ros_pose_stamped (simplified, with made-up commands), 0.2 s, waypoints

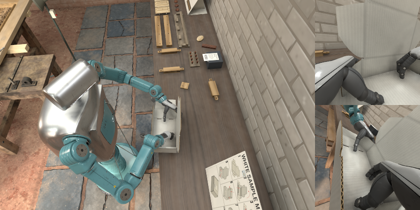R 444 -51 857, 1 1 -100, 76 65 1, 67, tips 14 4 124, 21 87 126, 4 86 125. L 499 99 858, -2 -73 -68, -98 14 -12, 85, tips 20 2 125, 21 -99 125, 4 -98 125. Base. Camera 443 -566 2058, -2 55 -83, 100 -5 -6
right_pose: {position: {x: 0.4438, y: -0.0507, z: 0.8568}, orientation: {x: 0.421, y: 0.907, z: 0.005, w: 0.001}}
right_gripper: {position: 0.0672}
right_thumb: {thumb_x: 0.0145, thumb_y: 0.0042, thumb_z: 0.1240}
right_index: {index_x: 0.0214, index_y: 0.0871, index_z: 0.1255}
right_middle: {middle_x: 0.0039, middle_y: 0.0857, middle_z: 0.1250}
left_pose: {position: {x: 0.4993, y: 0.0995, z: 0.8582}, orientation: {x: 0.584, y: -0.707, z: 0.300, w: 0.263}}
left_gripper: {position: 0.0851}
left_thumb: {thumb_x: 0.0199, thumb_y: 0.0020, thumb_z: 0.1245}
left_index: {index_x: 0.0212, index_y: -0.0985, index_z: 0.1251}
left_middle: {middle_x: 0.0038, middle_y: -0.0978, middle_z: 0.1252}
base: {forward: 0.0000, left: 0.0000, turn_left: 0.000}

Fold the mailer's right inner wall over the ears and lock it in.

right_pose: {position: {x: 0.4440, y: -0.0524, z: 0.8460}, orientation: {x: 0.421, y: 0.907, z: 0.002, w: -0.001}}
right_gripper: {position: 0.0657}
right_thumb: {thumb_x: 0.0158, thumb_y: 0.0082, thumb_z: 0.1251}
right_index: {index_x: 0.0216, index_y: 0.0877, index_z: 0.1255}
right_middle: {middle_x: 0.0037, middle_y: 0.0892, middle_z: 0.1260}
left_pose: {position: {x: 0.4996, y: 0.1059, z: 0.8536}, orientation: {x: 0.580, y: -0.716, z: 0.304, w: 0.243}}
left_gripper: {position: 0.0892}
left_thumb: {thumb_x: -0.0092, thumb_y: -0.0013, thumb_z: 0.1203}
left_index: {index_x: 0.0212, index_y: -0.1042, index_z: 0.1251}
left_middle: {middle_x: 0.0038, middle_y: -0.1063, middle_z: 0.1252}
base: {forward: 0.0001, left: 0.0000, turn_left: 0.000}
